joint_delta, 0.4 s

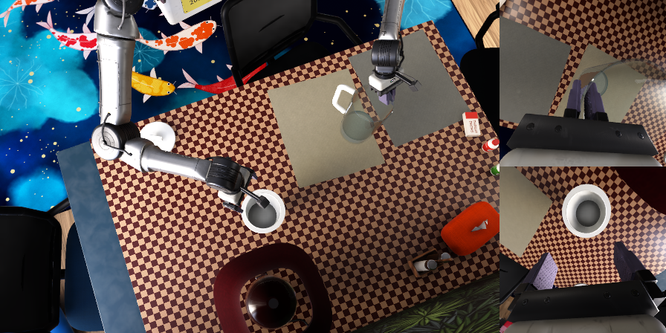R joints 45 35 -46 96 -122 89 7, 565 -201 1076, 17 21 -96, 59 -81 -7, 94. L joints 40 61 -61 107 43 -61 -127, 522 353 1017, 47 0 -88, 6 -100 3, 10. Torso joints 525. Base. Camera 803 -315 2297, -23 13 -96, 51 86 0

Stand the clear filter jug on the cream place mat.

R500499500499499500500500 L453495486632413428626490 B500500500
